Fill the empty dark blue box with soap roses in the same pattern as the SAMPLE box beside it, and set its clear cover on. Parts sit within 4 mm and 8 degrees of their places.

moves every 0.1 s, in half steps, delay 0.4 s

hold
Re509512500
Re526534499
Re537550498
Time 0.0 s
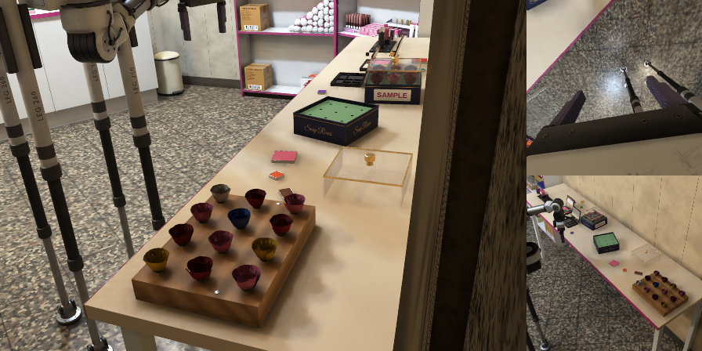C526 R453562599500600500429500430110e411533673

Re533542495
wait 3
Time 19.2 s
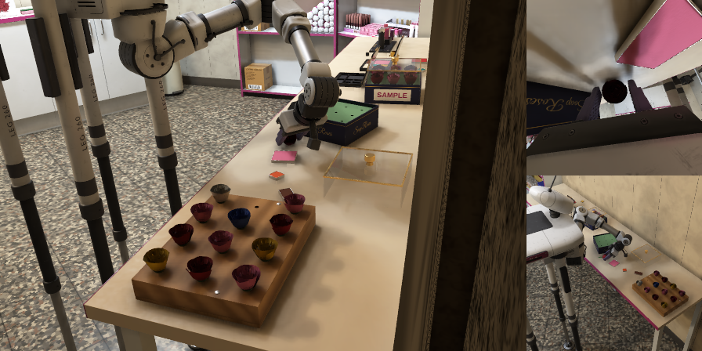C526 R505623556468572562411500454048e499541596

hold
R500500500500500500497
hold
R500500500500500500497
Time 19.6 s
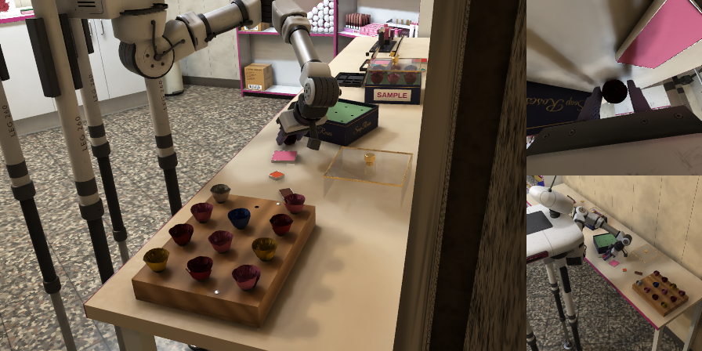C526 R505623556468572562411500454042e499541596

hold
R500500500500500500497
hold
R500500500500500500497
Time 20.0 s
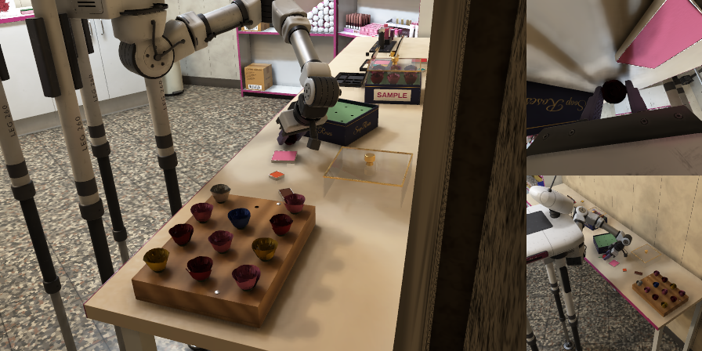C526 R505623556468572562411500454038e499541596

R500500500500500500497
R500500500500500500497
R500500500500500500497
R500500500500500500497
R500500500500500500497
R500500500500500500497
R500500500500500500497
R500496500500500500497
R500476500500500500497
R500454500499498498497
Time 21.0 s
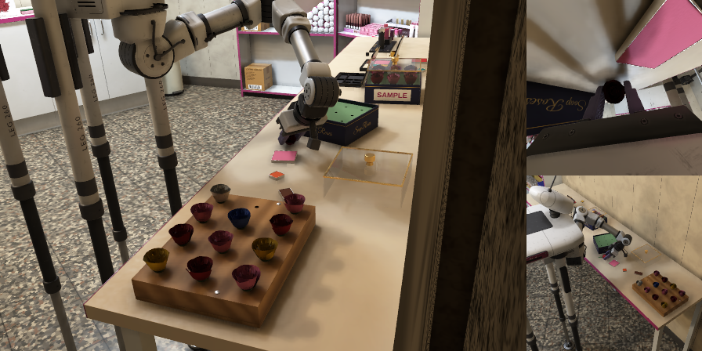C526 R505623556468572562411500454033e499541596

R499438498497496493497
R499434498494490487497
R501438497491484480497
R503446496485480474497
R505452497484478472497
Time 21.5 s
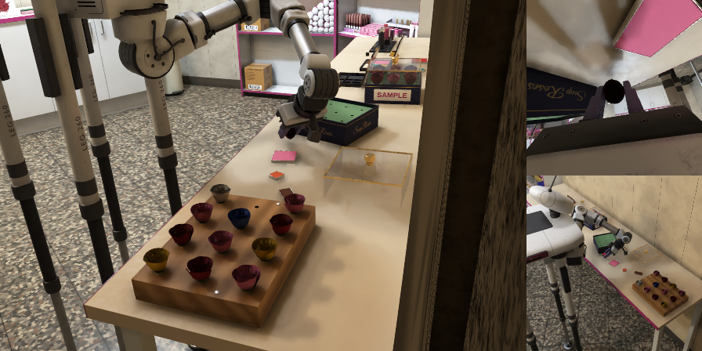C526 R505615555468573560412501452032e497536598

R509454500484476470497
R518458505484476470497e453492545
R528462509484478470497e457510549
R538472515484478472497
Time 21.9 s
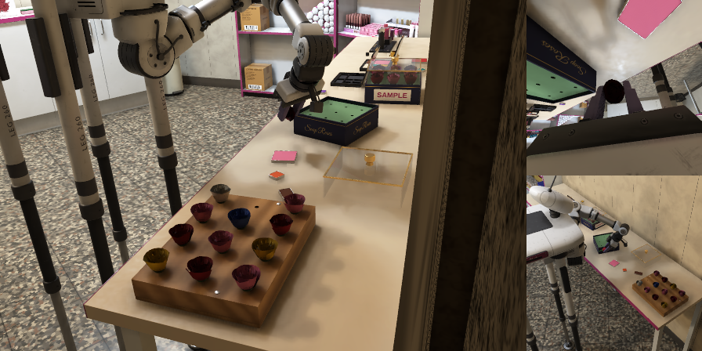C526 R506605555473582551418509443032e490529602

R545484521484476470497
R548492521484476470497
R551496522485478469497
R552498522485478469497
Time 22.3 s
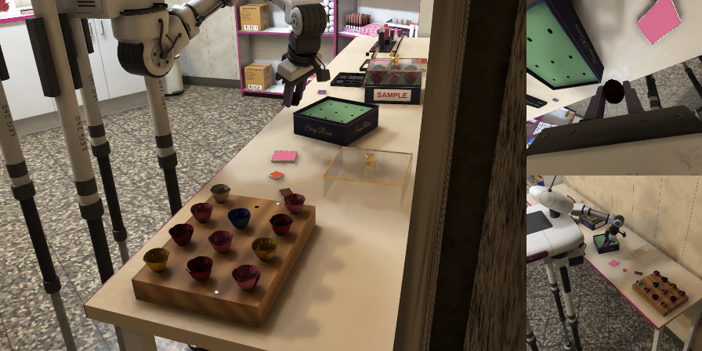C526 R510597556484591538432518429032e481526611

R552500522484478470497
R552498522484476470497
R553498523484476470497
R553496523484478468497
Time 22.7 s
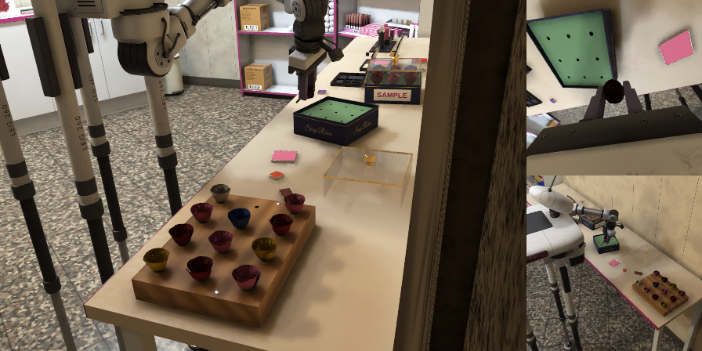C526 R520595560499597526449522417032e472527619

R551496524484478468497
R551496524485478469497
R551496524484476470497
R553496523484476470497
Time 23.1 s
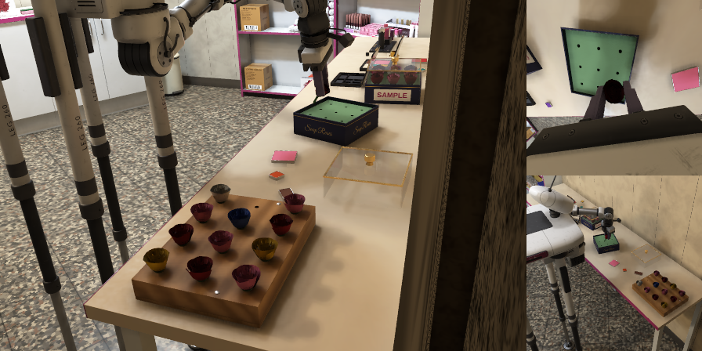C526 R531595564516597516468520407032e466530624

R552494526484478470497
R552494526485478469497
R550496527485478469497
R550502525488482475497
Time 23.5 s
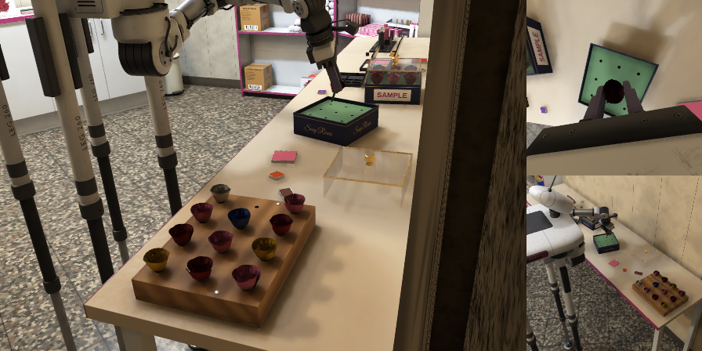C526 R543594570537593509490513401032e459536630

R547512524491486482497
R532524516495492489497
R515532508498498496497
R504522503499500498497
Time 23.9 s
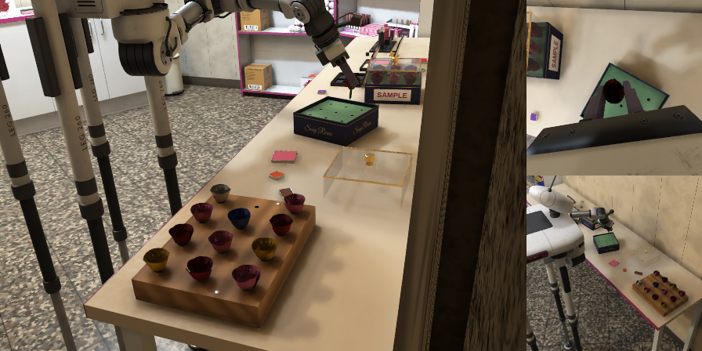C526 R552593574552585506505504400031e456541632

R501510502500500500497
R500500500500500500497
R500500500500500500497
R499500498500500500497
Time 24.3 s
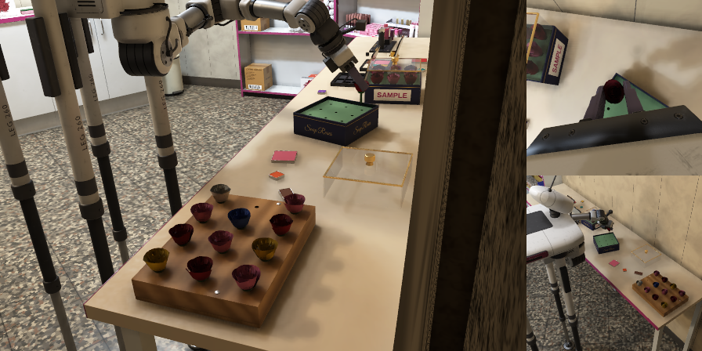C526 R558598577557582506510501400031e457547633

R501504497500500500497
R502506495500500500497
R502510495500500500497
R500512496500500500497
R501512497500500500497
